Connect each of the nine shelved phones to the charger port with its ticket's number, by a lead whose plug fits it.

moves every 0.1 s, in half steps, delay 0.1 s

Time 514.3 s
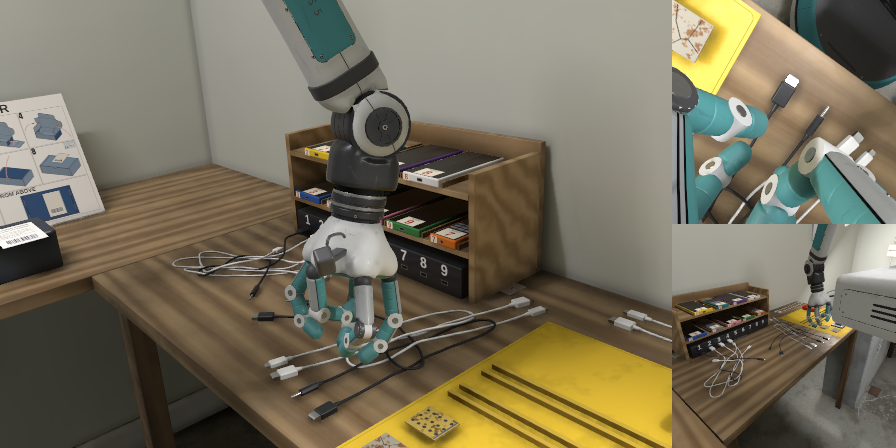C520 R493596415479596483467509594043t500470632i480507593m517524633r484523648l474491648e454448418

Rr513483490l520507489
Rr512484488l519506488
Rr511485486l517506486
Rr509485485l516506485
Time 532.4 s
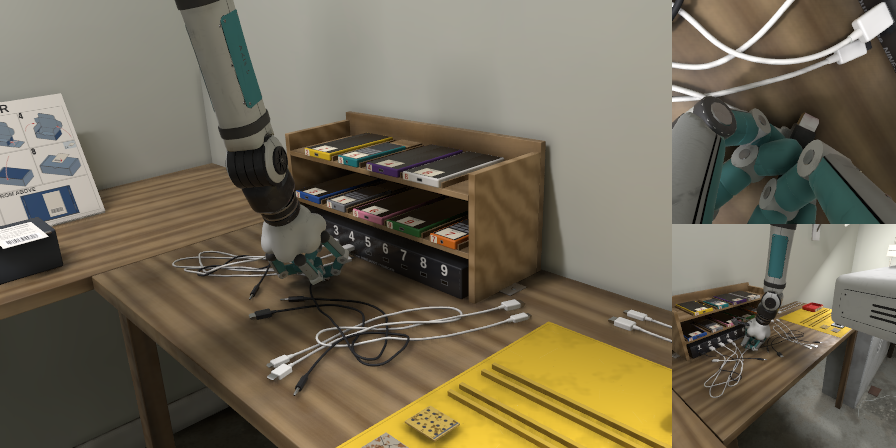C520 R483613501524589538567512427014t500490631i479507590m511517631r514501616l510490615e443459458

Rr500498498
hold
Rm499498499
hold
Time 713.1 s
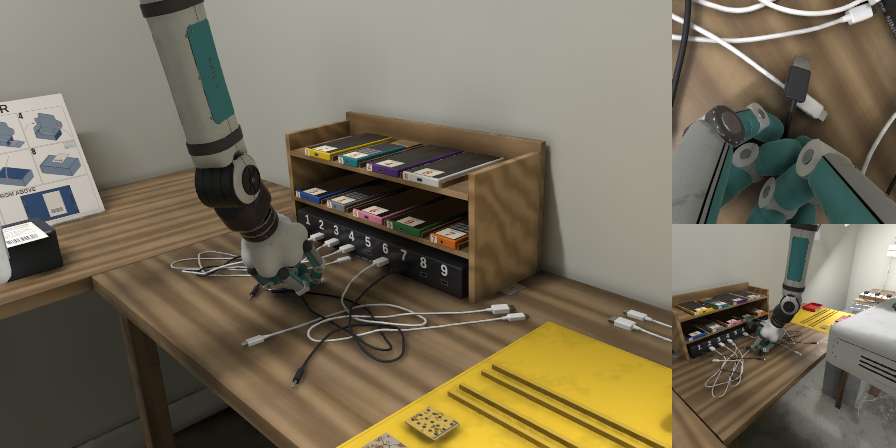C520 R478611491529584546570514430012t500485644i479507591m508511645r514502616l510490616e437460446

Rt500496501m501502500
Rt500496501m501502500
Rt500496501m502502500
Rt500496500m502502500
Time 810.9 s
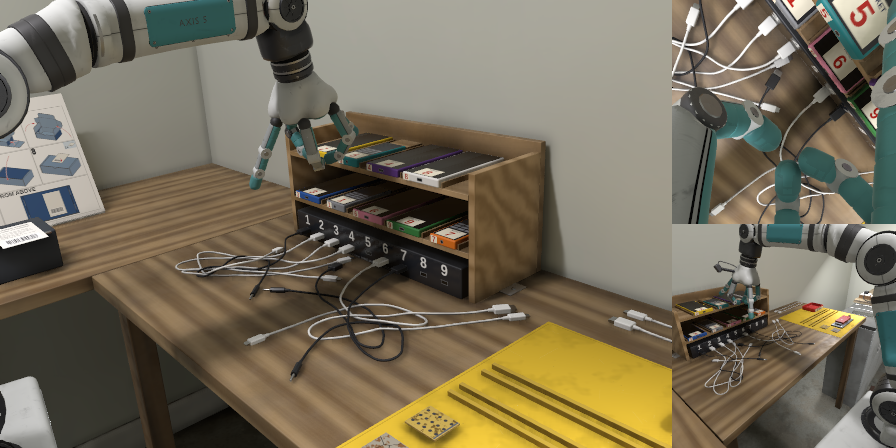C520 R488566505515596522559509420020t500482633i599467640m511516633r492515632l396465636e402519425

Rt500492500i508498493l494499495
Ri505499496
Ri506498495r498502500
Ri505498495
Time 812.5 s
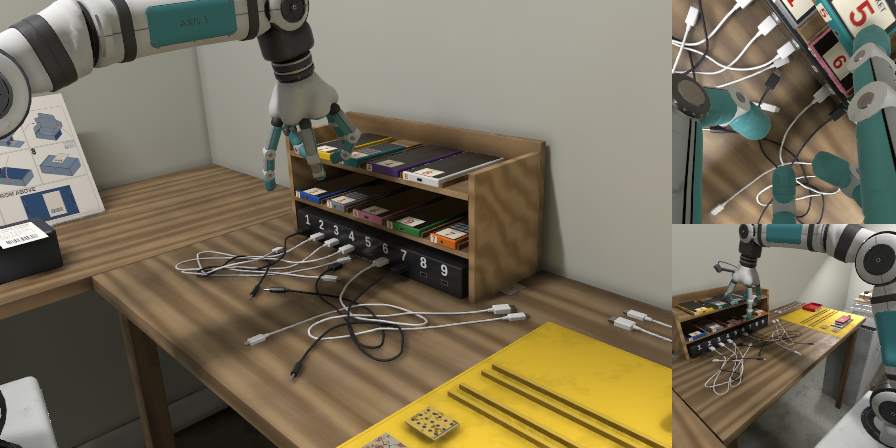C520 R488566505515596522559509420043t500472633i571477654m516523633r481526645l426476651e402519425

Ri475508504l524508503
Ri475508502l519506501
Ri475508500l514505499
Ri475508498l510503498
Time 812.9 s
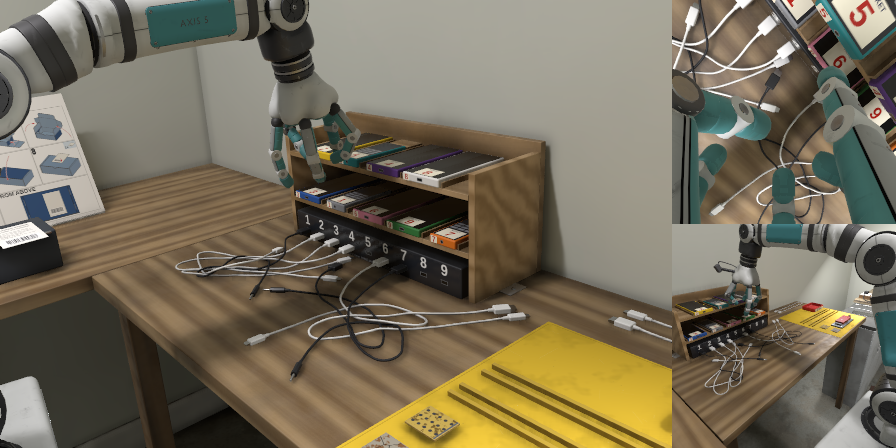C520 R488566505515596522559509420044t500472633i545485658m516523633r479528646l449483654e402519425

Ri475508496l508503498
Ri476508494l507502497
Ri476508492l507502497
Ri482506492l506502497
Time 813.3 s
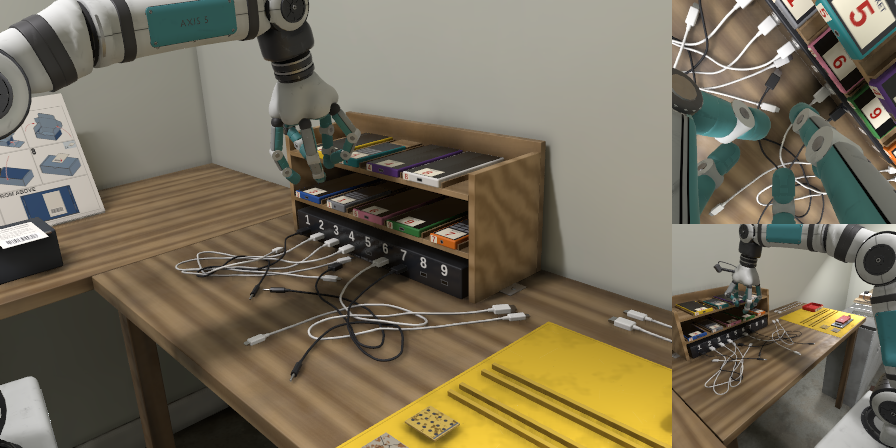C520 R488566505515596522559509420044t500472633i516495654m516523633r479528646l460487651e402519425

Ri487504493l506502496
Ri491503495
Ri492503494
Ri493502494
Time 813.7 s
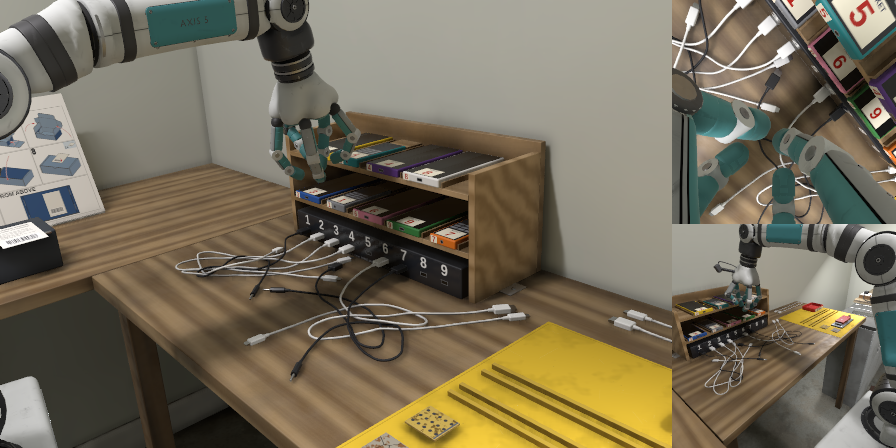C520 R488566505515596522559509420044t500472633i498501645m516523633r479528646l467489647e402519425

hold
Ri495501495
Ri495502494
Ri495502494
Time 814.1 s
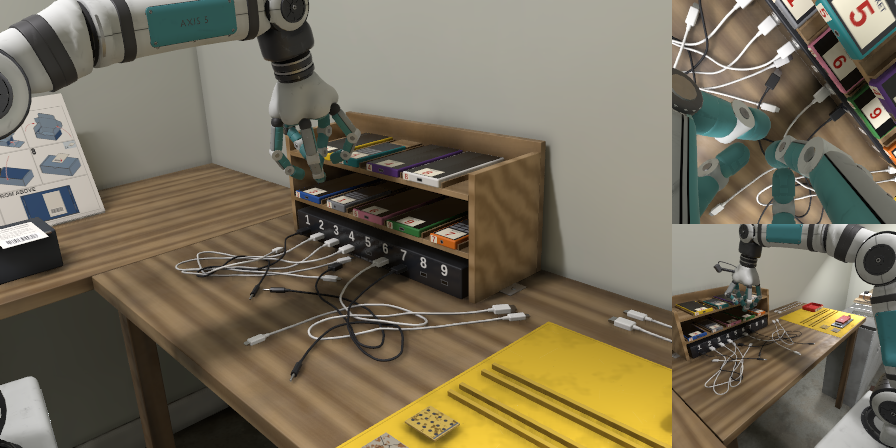C520 R488566505515596522559509420044t500472633i492502639m516523633r479528646l467489646e402519425

Ri496502494
Ri496501494
Ri496501494
Ri497501493
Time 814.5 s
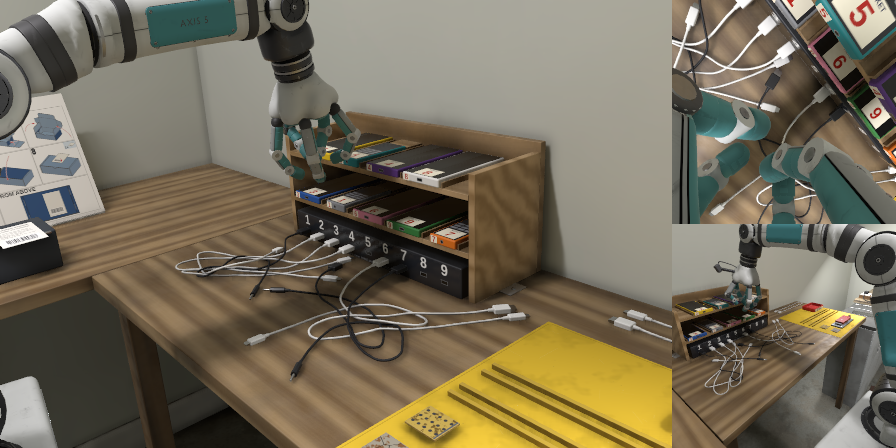C520 R488566505515596522559509420044t500472633i485505630m516523633r479528646l467489646e402519425

Ri497501493
Ri497501493
Ri497501493
Ri498501493
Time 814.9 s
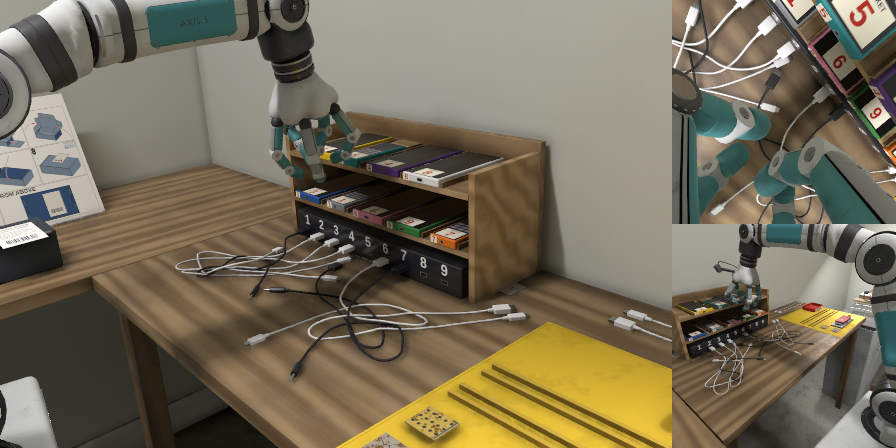C520 R488566505515596522559509420044t500472633i482506622m516523633r479528646l467489646e402519425

Ri498501493
Ri499500493
Ri499500493
Ri499500493
Ri499500492
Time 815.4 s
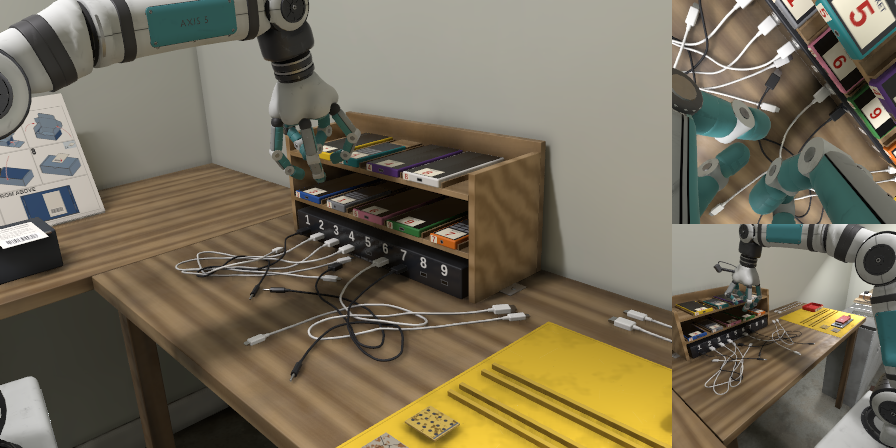C520 R488566505515596522559509420044t500472633i480507612m516523633r479528646l467489646e402519425

Ri500500492
Ri500500492
Ri500500492
Ri501500492
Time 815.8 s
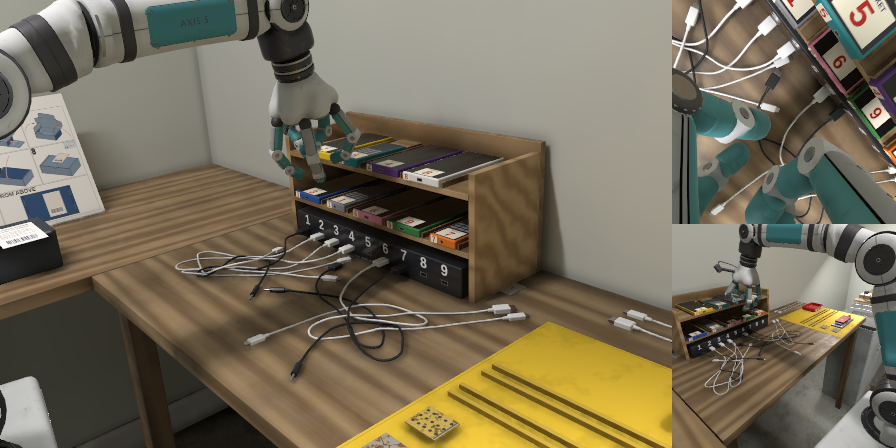C520 R488566505515596522559509420044t500472633i479507602m516523633r479528646l467489646e402519425

Ri501500493
Rr504495501l506502500
Rr506492502l510503502
Rr511485494l518506494
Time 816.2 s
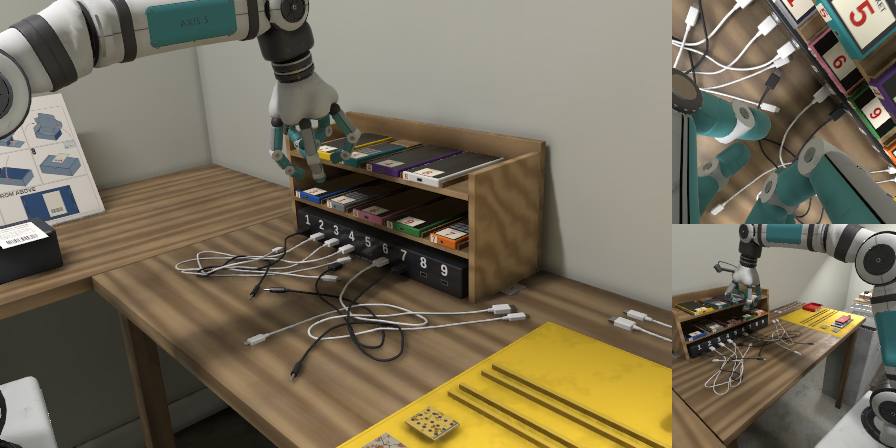C520 R488566505515596522559509420044t500472633i480507594m516523633r480527647l468489646e402519425

Rr513483490l520507490
Rr513483489l520507489
Rr511485487l518506487
Rr510485486l517505486
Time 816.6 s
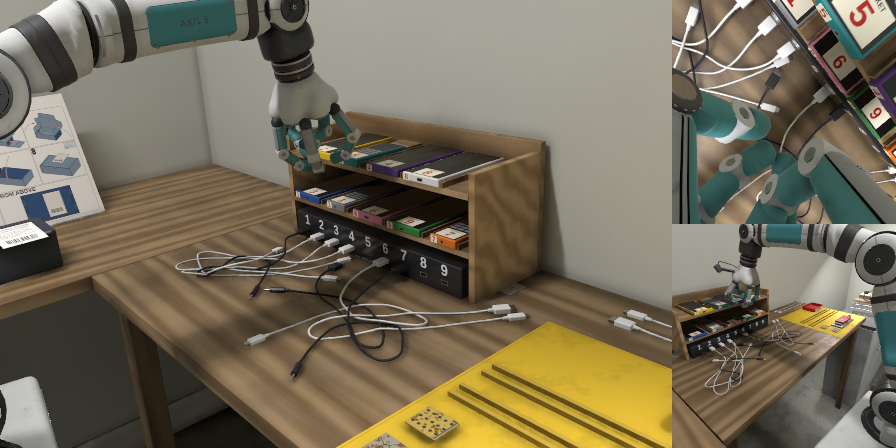C520 R488566505515596522559509420028t500472633i480507593m516523633r495508638l491496638e402519425

Rr508485485l516507485
Rr506484485l514509484
Rr504484484l513510484
Rr503484484l512511484
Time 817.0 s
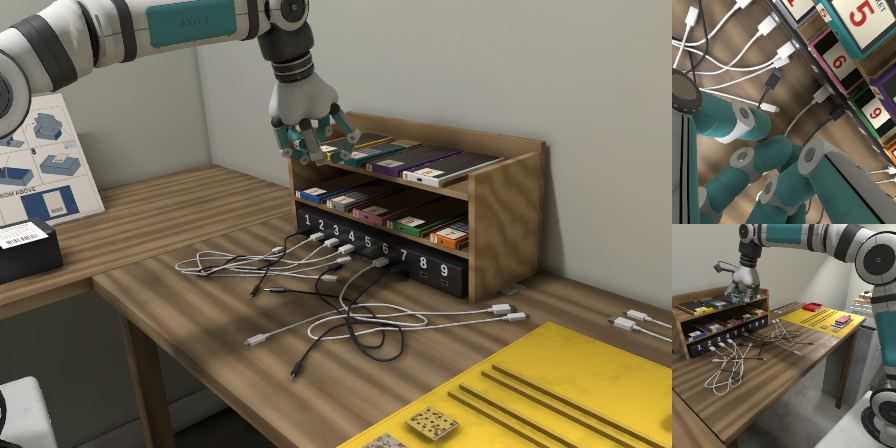C520 R488566505515596522559509420026t500472633i480507593m516523633r506503629l503494630e402519425

Rr502484484l511512484
Rr500484483l510513483
R499500497r500484483l509513483
R499514497503502499500r499484483l509514483
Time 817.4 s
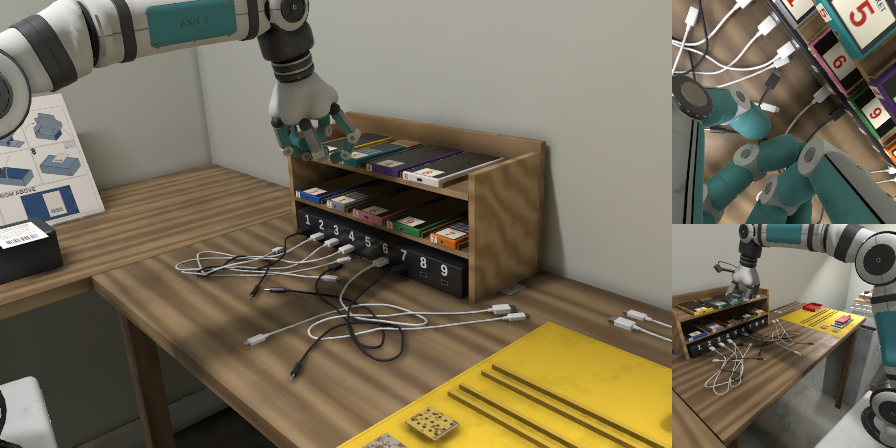C520 R488566505515596522559509420030t500472633i480507593m516523633r512501623l508492624e402519425

R497532496505502498500r498484483l508514483
R498556495508500498500r498484483l508514483
R500576496512500495500r498484483l508514483
R499584497514500496500r497484483
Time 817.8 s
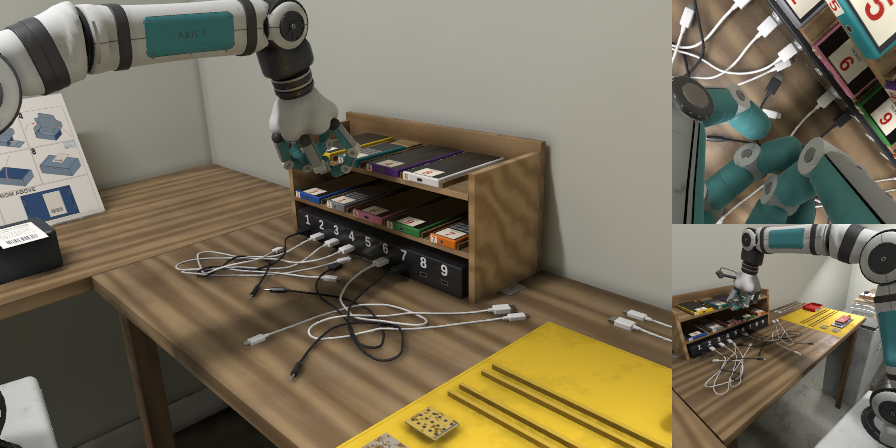C520 R488575505517595527559512420031t500472633i480507593m517523633r514500619l510491619e399518422

R497586496514500496500r497484483l507514483
R497586496513500493500
R498584495513500493500
R498570495511502497500r497485483l507514483
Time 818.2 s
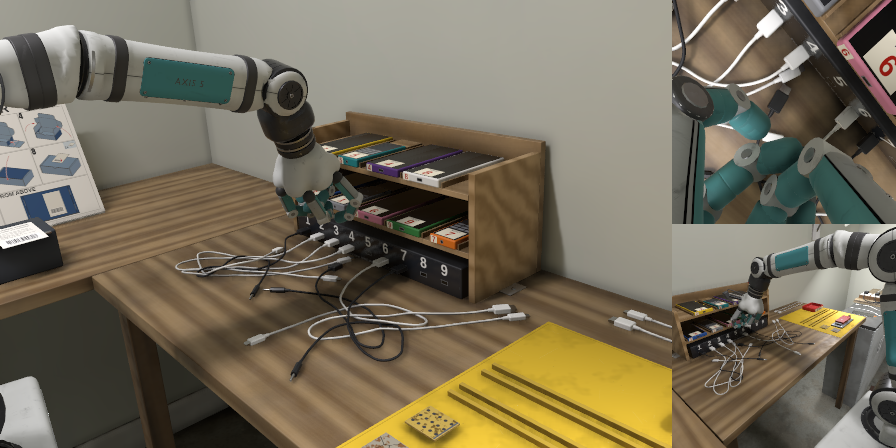C520 R488592505520592535559517421031t500472633i480507593m517523633r514500617l510491618e397517420

R500552496508502498500
R499528497
Rr497485483
hold
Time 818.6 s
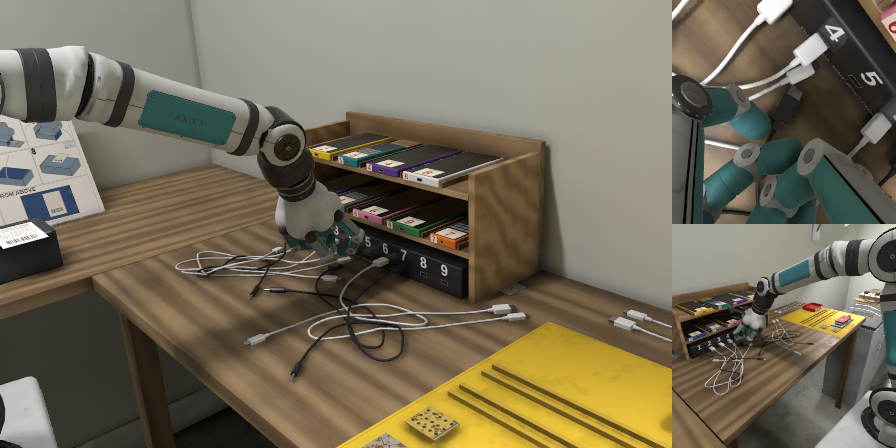C520 R488605505522589540559521422031t500472633i480507592m517523633r514500616l510491617e398517420

Rl507514483
hold
hold
Rr497488488l505512488
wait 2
Rm496494502
hold
Rm492489492
